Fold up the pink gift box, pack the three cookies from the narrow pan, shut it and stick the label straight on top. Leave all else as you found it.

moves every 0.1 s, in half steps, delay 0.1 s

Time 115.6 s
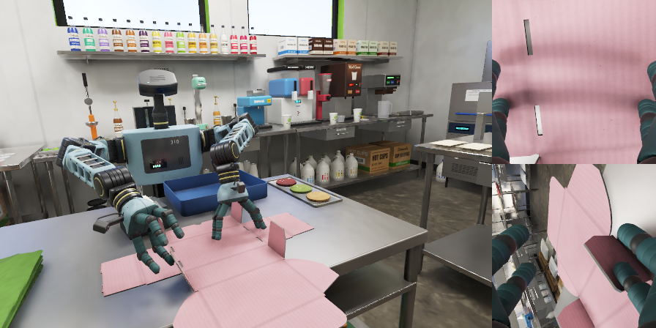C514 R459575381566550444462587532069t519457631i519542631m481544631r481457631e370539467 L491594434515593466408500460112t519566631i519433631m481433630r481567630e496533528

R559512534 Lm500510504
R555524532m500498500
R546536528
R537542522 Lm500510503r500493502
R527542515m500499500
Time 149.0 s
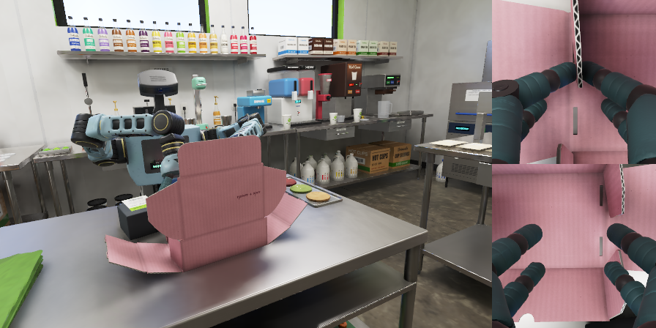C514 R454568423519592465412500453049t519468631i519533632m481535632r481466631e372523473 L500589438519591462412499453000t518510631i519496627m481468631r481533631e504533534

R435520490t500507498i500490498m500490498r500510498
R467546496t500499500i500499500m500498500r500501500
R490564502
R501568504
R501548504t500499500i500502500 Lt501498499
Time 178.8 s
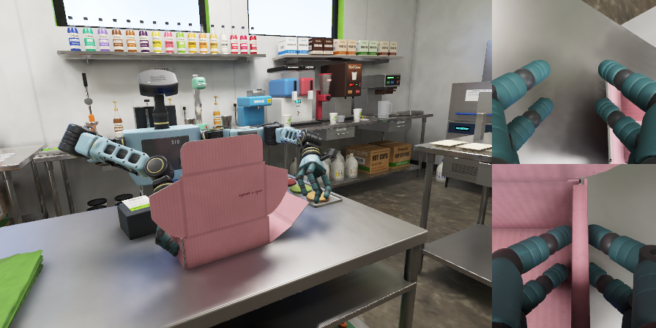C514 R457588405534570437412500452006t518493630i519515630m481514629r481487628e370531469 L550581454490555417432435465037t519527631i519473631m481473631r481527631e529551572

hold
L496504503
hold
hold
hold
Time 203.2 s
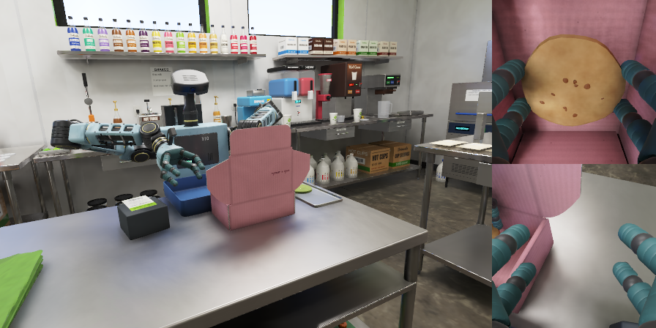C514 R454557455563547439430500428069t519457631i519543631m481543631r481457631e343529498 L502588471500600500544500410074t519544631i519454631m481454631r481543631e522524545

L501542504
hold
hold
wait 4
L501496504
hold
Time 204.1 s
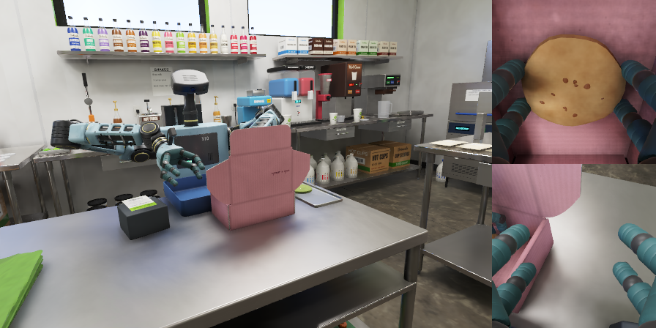C514 R454557455563547439430500428069t519457631i519543631m481543631r481457631e343529498 L502594472500600500543500410074t519544631i519454631m481454631r481543631e523526545

hold
L501498504
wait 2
Lt500497500i500505500m500505500r500496500
Lt500499500i500499500m500499500r500499500
Lt500502500i500498500m500498500r500502500
Lt500504500i500496500m500496500r500504500
Lt500507500i500494500m500494500r500509500
Li500495500m500496500r500507500
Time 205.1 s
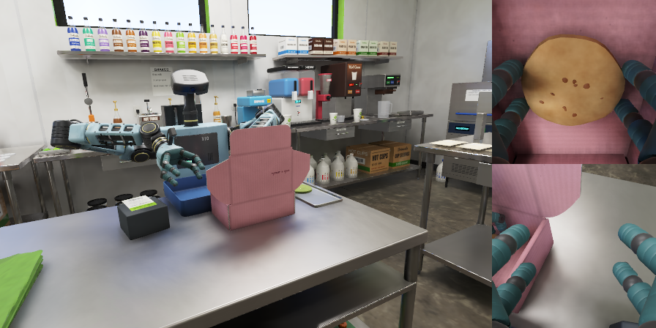C514 R454557455563547439430500428069t519457631i519543631m481543631r481457631e343529498 L502594472500600500544500410080t519547631i519451631m481451631r481546631e523526545

Li500498500m500499500
hold
L501484504
L501456504
L503422504
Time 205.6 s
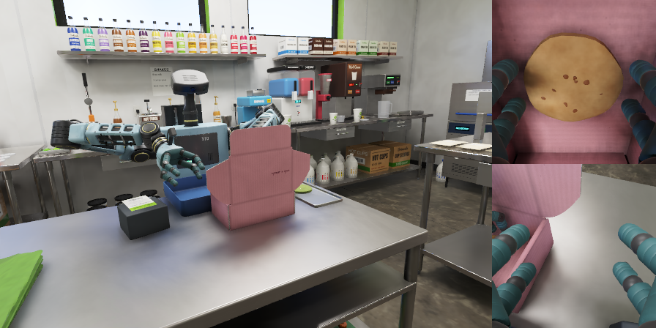C514 R454557455563547439430500428069t519457631i519543631m481543631r481457631e343529498 L502591472500600500543500410088t519552631i519448631m481448631r481552631e523525545

L503398504
L510398512500504500500
L524416528502510500500
L543444547502520500500
L562474568500530500500
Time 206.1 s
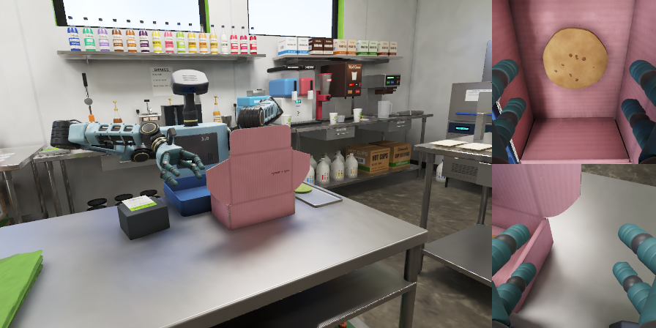C514 R454557455563547439430500428069t519457631i519543631m481543631r481457631e343529498 L505573475500600500539500408088t519552631i519448631m481448631r481552631e524518550

L576496581500536500500
L584510590500538502500e579494583
L586514592502540500500
L586514592502540500500
L584514592502542500500
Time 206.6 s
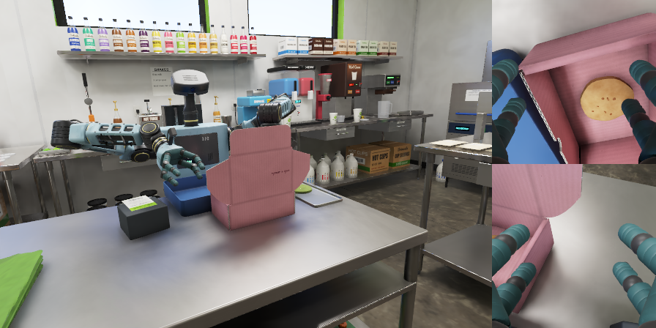C514 R454557455563547439430500428069t519457631i519543631m481543631r481457631e343529498 L523573493500600499512499401088t519552631i519448631m481448631r481552631e541517568

L584516592502542500500
L585516594502542500500
L587516594502540500500
L586516592502540500500e540536592
L586516592502540500500e532538592
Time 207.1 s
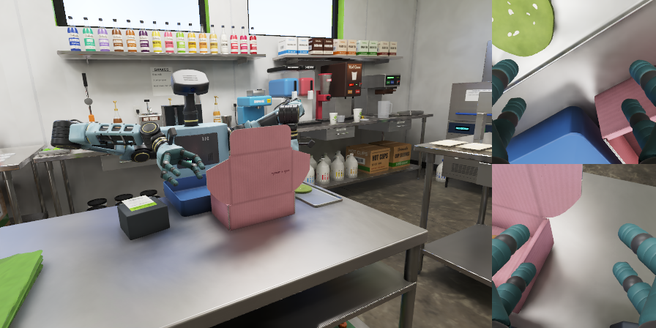C514 R454557456563547439430500428069t519457631i519543631m481543631r481457631e343529498 L541577512500600500482500402088t519552631i519448631m481448631r481552631e552524588

L569512576502534500500
L541508547
hold
hold
L500500502
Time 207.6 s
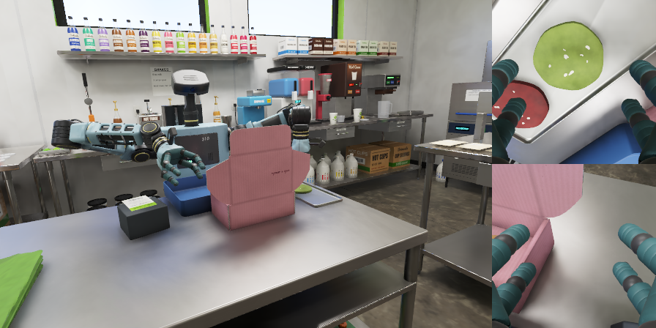C514 R454557456563547439430500428069t519457631i519543631m481543631r481457631e343529498 L550578522500600500467500405088t519552631i519448631m481448631r481552631e555528598

hold
L501502504
L499524506
L500548508
L500562508
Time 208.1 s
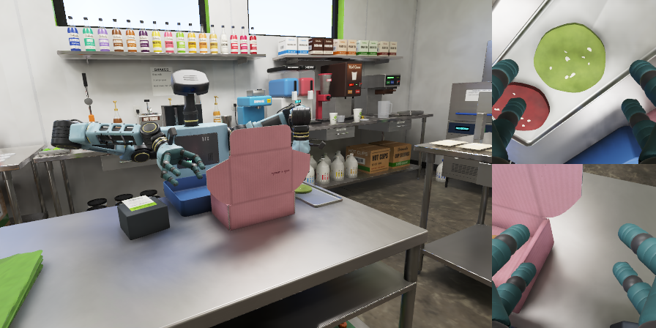C514 R454557456563547439430500428069t519457631i519543631m481543631r481457631e343529498 L550582522500600501467501405088t519552631i519448631m481448631r481552631e556529598

L500562508e511532506
L499556506
L499550504
L498532502
L498516502
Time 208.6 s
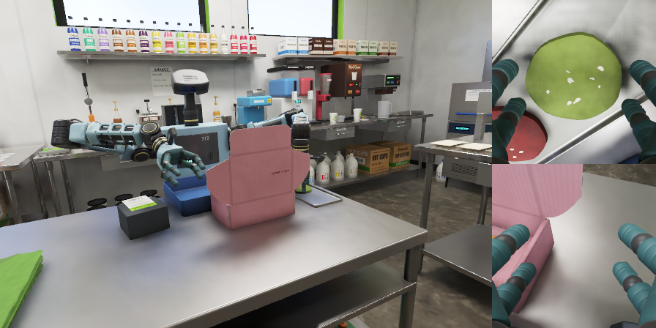C514 R454557456563547439430500428069t519457631i519543631m481543631r481457631e343529498 L551594523500600501467501405088t519552631i519448631m481448631r481552631e558535599

hold
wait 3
L498498500
L498498498
hold
L498500500
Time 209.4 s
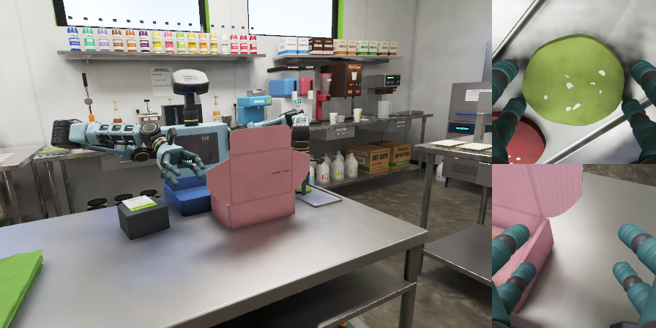C514 R454557456563547439430500428069t519457631i519543631m481543631r481457631e343529498 L550594523500600501467501405088t519552631i519448631m481448631r481552631e558535599

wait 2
Lt500495500i500504500m500505500r500494500
hold
Lt500495500i500504500m500505500r500494500
Lt500495500i500504500m500505500r500494500
Lt500495500i500504500m500505500r500494500
Lt500495500i500505500m500501500r500499500
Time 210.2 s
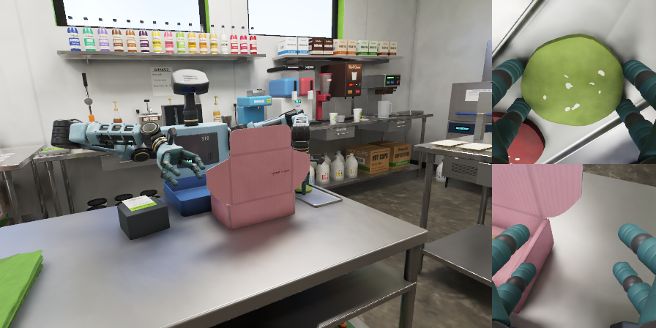C514 R454557456563547439430500428069t519457631i519543631m481543631r481457631e343529498 L550594523500600500467500405074t519543631i519453631m481455631r481544631e558535599

Lt500498500i500502500m500502500r500497500
Lt500495500i500507500m500508500r500491500
Lt500494500i500509500m500511500r500489500
hold
L498480500
L496446501
L488416492
L476404478498496500500
L458410459500488500500
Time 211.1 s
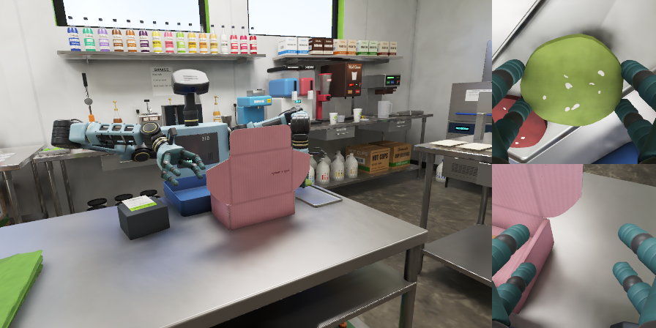C514 R454557456563547439430500428069t519457631i519543631m481543631r481457631e343529498 L549583521500600500468500405074t519543631i519453631m481455631r481544631e557531598

L442422440500482500500e473446432
L427442426500474500500e464444417
L419462416500466500500
L414478412500460500500
L412488409498456500500
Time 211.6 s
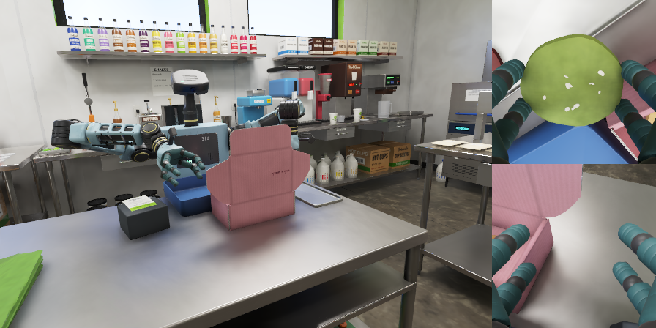C514 R454557455563547438430500428069t519457631i519543631m481543631r481457631e343529498 L534572506500600501488501401074t519543631i519453631m481455631r481544631e549521580

L410492409498454500500
L410494409498454500500
L410494409498454500500
L411494407498454500500
L409494407498454500500e405500406
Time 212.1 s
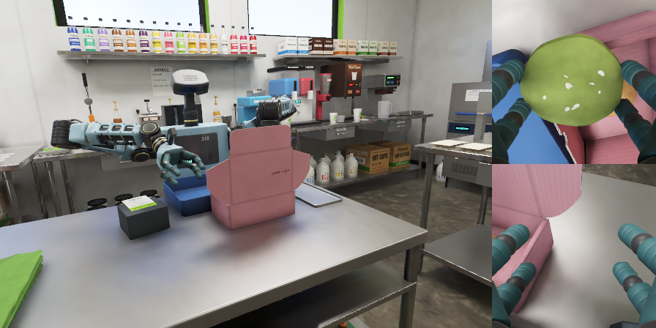C514 R454557455563547438430500428069t519457631i519543631m481543631r481457631e343529498 L515570486500600501521501402074t519543631i519453631m481455631r481544631e535518560

L412494409498454500500
L427496426498462498500
L455496456
L483498483498490500500
hold
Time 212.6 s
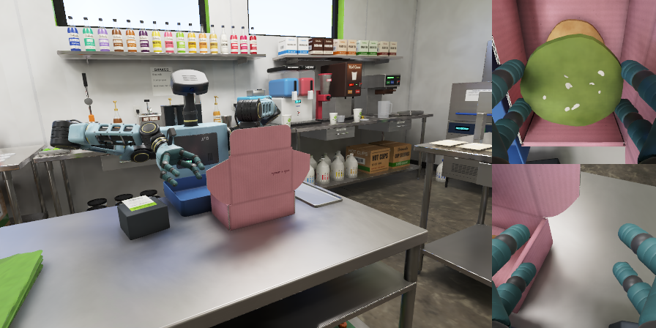C514 R454557455563547439430500428069t519457631i519543631m481543631r481457631e343529498 L502569472500600501543501410074t519543631i519453631m481455631r481544631e519519546

hold
L501500504498500500500
hold
L500498502
L502504502
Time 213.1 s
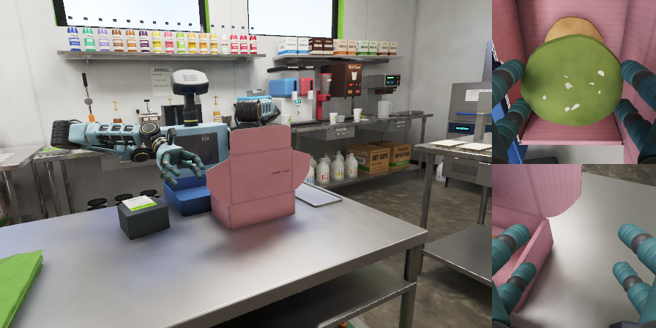C514 R454557455563547439430500428069t519457631i519543631m481543631r481457631e343529498 L502569472500600500544500410074t519543631i519453631m481455631r481544631e519519546

L502530502
L500562502
L500582502
L501586504
L501572504
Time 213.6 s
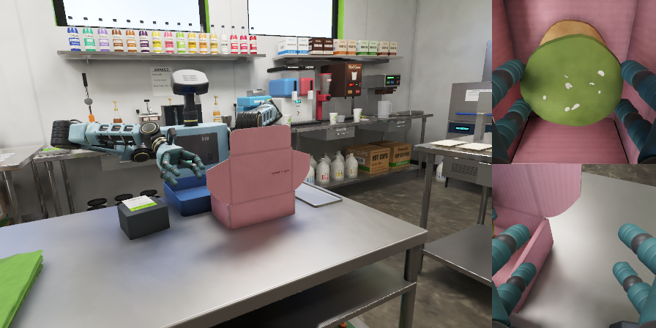C514 R454557455563547439430500428069t519457631i519543631m481543631r481457631e343529498 L502581471500600500544500410074t519543631i519453631m481455631r481544631e522523546

L501554504
L501530504
L501514504
hold
hold
